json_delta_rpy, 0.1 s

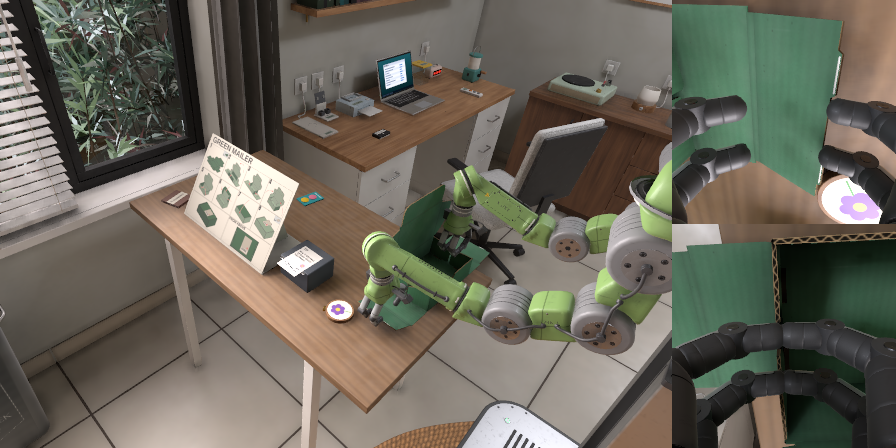R 507 -111 58, -5 0 -100, 6 100 0, 0, tips 19 -6 127, 18 5 128, -18 5 129, -18 -5 129. L 523 226 39, -1 -24 -97, 3 97 -24, 48, tips 18 34 131, 18 -31 131, -18 -31 131, -18 32 131. Base. Camera 107 973 953, 50 -62 -60, -74 -67 7

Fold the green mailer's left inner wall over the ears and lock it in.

{"right": {"position": {"x": -0.6, "y": 1.1, "z": 0.3}}, "left": {"position": {"x": -0.4, "y": -7.0, "z": 6.0}, "grip": 0.26}}
